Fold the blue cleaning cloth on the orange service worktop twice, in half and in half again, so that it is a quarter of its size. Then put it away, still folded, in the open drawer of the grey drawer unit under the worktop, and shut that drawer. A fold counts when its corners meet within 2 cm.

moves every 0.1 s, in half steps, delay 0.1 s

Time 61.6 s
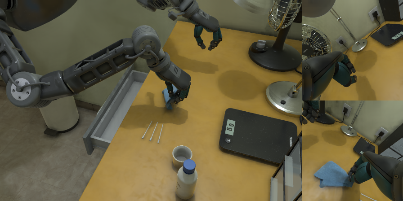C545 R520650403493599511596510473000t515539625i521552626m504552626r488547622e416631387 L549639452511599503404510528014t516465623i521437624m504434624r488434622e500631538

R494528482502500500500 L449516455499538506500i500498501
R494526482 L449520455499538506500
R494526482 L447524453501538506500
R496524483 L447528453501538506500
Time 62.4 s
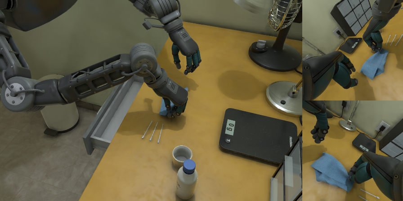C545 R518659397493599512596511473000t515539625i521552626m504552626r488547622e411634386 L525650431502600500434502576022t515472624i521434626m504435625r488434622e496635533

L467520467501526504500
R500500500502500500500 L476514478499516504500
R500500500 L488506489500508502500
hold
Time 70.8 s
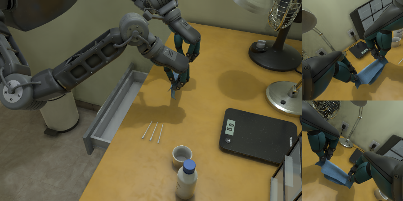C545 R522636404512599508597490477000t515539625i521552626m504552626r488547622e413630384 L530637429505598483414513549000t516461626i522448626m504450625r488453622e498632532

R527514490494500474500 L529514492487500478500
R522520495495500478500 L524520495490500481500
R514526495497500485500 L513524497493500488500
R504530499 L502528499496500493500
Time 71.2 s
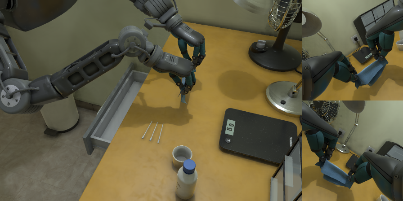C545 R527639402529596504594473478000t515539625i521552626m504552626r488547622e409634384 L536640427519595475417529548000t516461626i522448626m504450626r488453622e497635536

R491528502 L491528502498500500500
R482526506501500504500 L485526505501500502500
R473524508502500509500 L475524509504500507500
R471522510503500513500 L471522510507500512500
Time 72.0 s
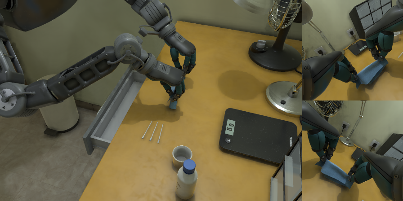C545 R519649405517598507596485478000t515539625i521552626m504552626r488547622e404638384 L527650430508598481414517549000t516461626i522448626m504450625r488453622e494640537

R478514507506500526500 L478514507513500522500
R482512508505500524500 L482514506513500522500
R486510505504500519500 L485510505510500517500
R491506504503500513500 L489506504505500512500
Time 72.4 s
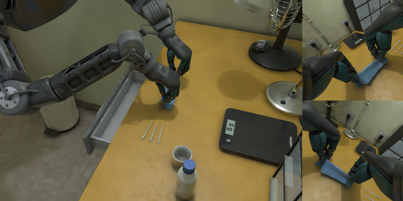C545 R514652407500599511597502477000t515539625i521552626m504552626r488547622e407636384 L522654432493599490413499550000t516461626i522448626m504450625r488453622e494638535

L496502501503500505500
R498502501 L500500500501500502500
hold
hold
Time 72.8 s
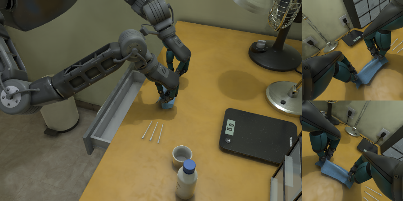C545 R513653407496599512597507477000t515539625i521552626m504552626r488547622e408635385 L521654432489599492413495550000t516461626i522448626m504450625r488453622e494638533

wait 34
R500502500501498504500 L496502501500500498500
R498502500502496509500 L494506501499500498500
R498504500505494515500 L489510502497500495500
R500508502506494518500 L485512503497498495500
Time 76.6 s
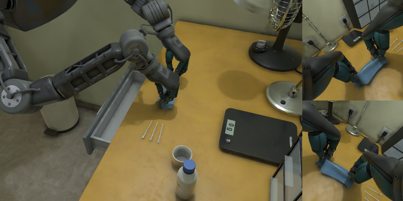C545 R512653407493599512597510479000t515539625i521552626m504552626r488547622e409635385 L520654432490599492413496550000t516461626i522448626m504450625r488453622e494639534

R502512500505492515500 L483516504497498495500
R500518500504490509500 L481518504499498496500
R500520500502490500500 L483520502500496498500
R500522500500492492500 L485520501500494502500
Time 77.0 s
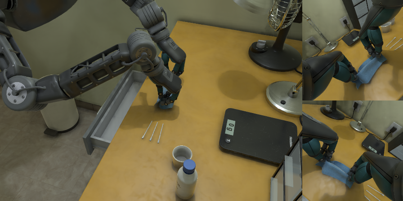C545 R512656407482597515597520485000t515539625i521552626m504551626r488547622e413633386 L517657433494599490413500549000t516461626i522448626m504450625r488453622e492641536

R500520500497492485500e474512490 L489518502501494504500
R498518500498494483500 L493516503
R498512500497496485500 L496512501503498503500
R498508500498498489500 L498508500
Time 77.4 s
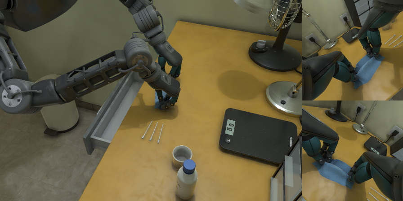C545 R512660407489599513599512490000t515539625i521552626m504551626r488547622e408636385 L514661433493599490411498546000t516461626i522448626m504450625r488453622e491643536

hold
hold
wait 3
R498502501 L498502500
hold
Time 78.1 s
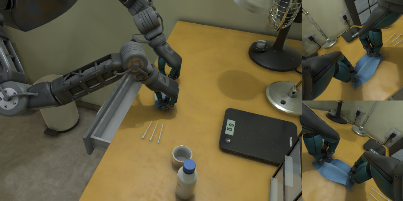C545 R512661407494599512599507491000t515539625i521552626m504551626r488547622e406637384 L514662433492599491411497545000t516461626i522448626m504450625r488453622e491643535

hold
R500502500
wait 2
Rt501507497i499499499m500502499r499507501 Lt500494497i499502499m500496500r499493501
Rt501491500i500512501m500510499r499520502 Lt499509499i499488501m500489500r499479502
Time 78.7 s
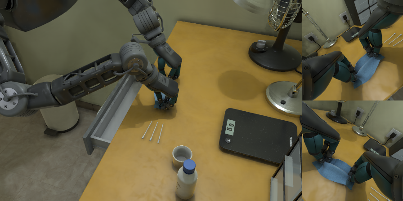C545 R512661407494599512599507491000t515539625i521552626m504551626r488547622e405637384 L514662433492599491411497545000t516461626i522448626m504450625r488452622e490643535

Rt500480499i500519500m500522499r499528501 Lt499520499i499479500m500479500r499472501
Rt500478500i500521499m500518500r500518499 Lt499522500i499480500r501483499
Rt500486500m500514500r501507498 Lt500514500i500486499m500487500r501493498
Rt500495500r501504499 Lm500493500r501497498
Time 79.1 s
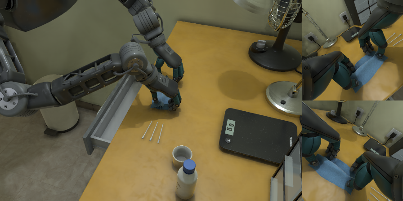C545 R512661407494599513599507491036t515521625i521572625m504572625r487573623e405637384 L514662433492599491411497545035t515479625i521428626m504430625r487427623e490643535

Ri500502500 Li500498499
hold
Lr500499500
hold
R498496500500498498500 L500496502500496500500
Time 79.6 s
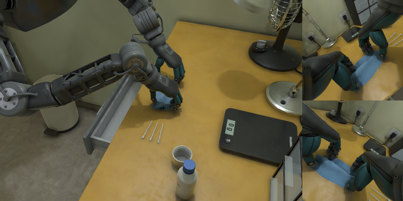C545 R512661407494599513599507491043t515518625i521575625m504576625r487576622e405637384 L514662433492599491411497545042t515482625i521425625m504425625r488424621e490643535

R498490500501498494500 L500490502498494500500
R497482497502496492500 L498482501499490498500
R497476497502496492500 L498478501499488496500
R497478497502496492500 L500478502499488496500
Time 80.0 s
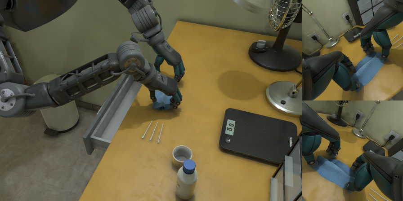C545 R511659407497599513600504493043t515518625i521575625m504576625r487576622e404637383 L514660433493599490409498540042t515482625i521425625m504425625r488424621e490643535

R498486500501498494500 L500484502499492498500
R498494501 L500492502
L500498500500498500500
hold
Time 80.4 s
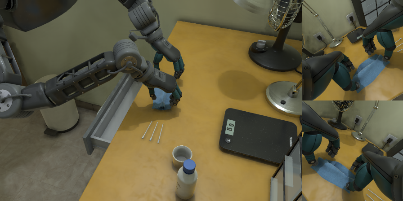C545 R511656407501599514600500495043t515518625i521575625m504576625r487576622e402637382 L514657434495599489407500536042t515482625i521425625m504425625r488424621e490643534

R500500498
Rt500503500i500497500m500497500r500497500 Lt500499500r500503500
R500500500500500498500t500507499m500498500 L499500498498498500500t500492499i500503500m500502500
R500502502503500497500t500503500m500497500 L497502493496496499500t500497500m500503500
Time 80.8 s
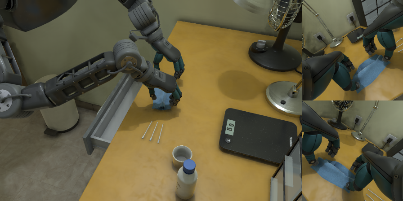C545 R511656407500599514600500495040t515520625i521574625m504574625r487575622e402637382 L514657433495599489406500535042t515482625i521425625m504425625r488426621e490643533

R498504501505500497500t501508499i500497500 L493504484492492498500t500491498i500505499m500503499
R495506503507502496500t500498500i500499500 L492506480490490498500t500501500i500501500m500501500
R495506503506502493500t500498500 L491508477490488498500
R496510501506502493500i500501500 L492512480492488498500
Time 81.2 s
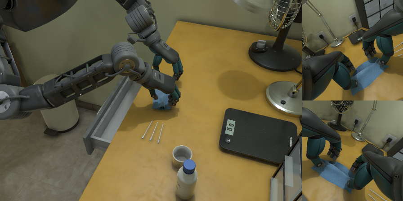C545 R511657408504598518600497494033t515524624i521571625m504572625r487573622e401638382 L513657430497598483405503530033t515476624i521429625m504427625r488427621e489644532

R498514501 L493516484494492499500
R498518501502500499500 L496518489494494499500
R500522502 L499522496
R500524500502500500500 L500522500e499502506
